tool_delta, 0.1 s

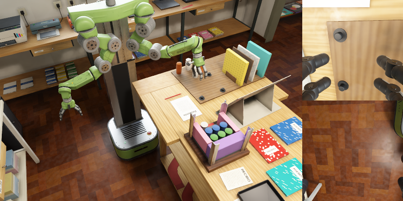R -675 1264 1153, -11 99 -8, 91 14 40, 126, tips 18 -74 147, 18 74 147, -18 74 147, -18 -74 147. L 291 1049 1292, 16 97 -20, -37 25 90, 63, tips 18 39 146, 18 -39 146, -18 -39 146, -18 39 146. Base. Camera 2070, -4 70 71, 100 6 0

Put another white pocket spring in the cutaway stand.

R500500500t500500500i500500500m500500500r500500500 L475552491498498501501t500500500i500500500m500500500r500500500 B500500500
